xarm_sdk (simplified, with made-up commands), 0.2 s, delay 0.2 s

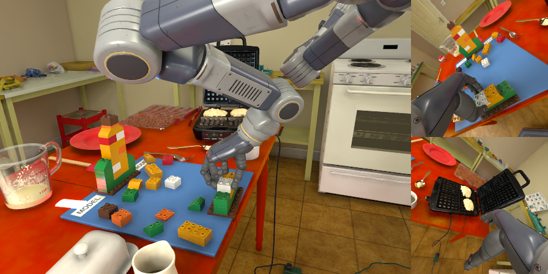R 398 -502 238, 0 0 -100, 100 -1 0, 96, tips 15 -12 123, 21 106 124, 4 106 125, -13 107 122, -28 104 102. L 340 87 70, 1 0 -100, -93 -36 -1, 27, tips 15 -26 124, 23 -68 125, 5 -68 125, -10 -43 56, -22 -41 51. Base. Camera -2 584 414, 58 -73 -35, -79 -62 -2
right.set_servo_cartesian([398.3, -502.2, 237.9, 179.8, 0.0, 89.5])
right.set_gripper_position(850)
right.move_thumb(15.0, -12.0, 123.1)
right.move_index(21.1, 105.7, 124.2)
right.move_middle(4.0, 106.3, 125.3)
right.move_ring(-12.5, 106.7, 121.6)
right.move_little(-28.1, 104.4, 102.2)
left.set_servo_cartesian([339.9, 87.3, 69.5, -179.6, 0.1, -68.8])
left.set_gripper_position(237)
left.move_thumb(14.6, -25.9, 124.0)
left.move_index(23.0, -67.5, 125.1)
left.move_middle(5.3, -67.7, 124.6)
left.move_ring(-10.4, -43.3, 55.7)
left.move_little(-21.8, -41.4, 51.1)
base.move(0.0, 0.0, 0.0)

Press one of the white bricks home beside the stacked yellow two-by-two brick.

right.set_servo_cartesian([397.6, -502.4, 238.6, 179.8, -0.1, 89.5])
right.move_thumb(14.9, -12.0, 123.1)
left.set_servo_cartesian([339.4, 86.9, 78.0, -179.6, 0.1, -68.9])
left.set_gripper_position(346)
left.move_thumb(14.2, -18.1, 124.2)
left.move_index(22.8, -75.0, 125.2)
left.move_middle(5.1, -75.3, 124.8)
left.move_ring(-10.5, -42.5, 57.6)
left.move_little(-21.6, -41.4, 52.6)
